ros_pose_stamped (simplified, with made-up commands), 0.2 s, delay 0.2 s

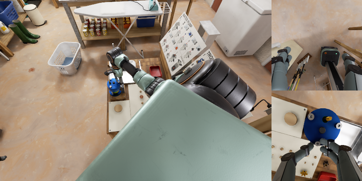R 528 -390 970, 0 0 -100, 92 -40 0, 15, tips 0 -16 146, 12 16 147, -12 16 147. L 552 336 1086, 0 0 -100, 0 -100 0, 126, tips 0 75 145, 12 -74 147, -12 -74 147. Base. Head -50 57. Camera 100 -54 1674, 35 -42 -84, -76 -64 0
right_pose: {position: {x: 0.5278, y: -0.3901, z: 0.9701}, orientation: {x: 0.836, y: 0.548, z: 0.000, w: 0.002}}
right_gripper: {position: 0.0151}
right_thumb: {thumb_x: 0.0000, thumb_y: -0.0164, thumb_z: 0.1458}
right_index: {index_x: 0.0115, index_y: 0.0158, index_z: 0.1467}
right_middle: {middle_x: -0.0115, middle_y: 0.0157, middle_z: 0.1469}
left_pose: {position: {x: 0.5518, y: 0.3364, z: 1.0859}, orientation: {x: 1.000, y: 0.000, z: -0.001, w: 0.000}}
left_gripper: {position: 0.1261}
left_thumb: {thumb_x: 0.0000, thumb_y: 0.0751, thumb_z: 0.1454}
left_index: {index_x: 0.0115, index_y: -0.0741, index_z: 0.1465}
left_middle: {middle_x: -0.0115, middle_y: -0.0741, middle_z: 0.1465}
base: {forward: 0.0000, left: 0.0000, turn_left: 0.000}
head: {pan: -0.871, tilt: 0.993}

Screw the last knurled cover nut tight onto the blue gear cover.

right_pose: {position: {x: 0.5277, y: -0.3894, z: 0.9694}, orientation: {x: 0.836, y: 0.548, z: 0.000, w: 0.002}}
right_gripper: {position: 0.0000}
right_thumb: {thumb_x: 0.0000, thumb_y: -0.0075, thumb_z: 0.1459}
right_index: {index_x: 0.0115, index_y: 0.0145, index_z: 0.1459}
right_middle: {middle_x: -0.0115, middle_y: 0.0056, middle_z: 0.1460}
left_pose: {position: {x: 0.5519, y: 0.3366, z: 1.0858}, orientation: {x: 1.000, y: 0.000, z: -0.001, w: 0.001}}
base: {forward: 0.0000, left: 0.0001, turn_left: 0.000}
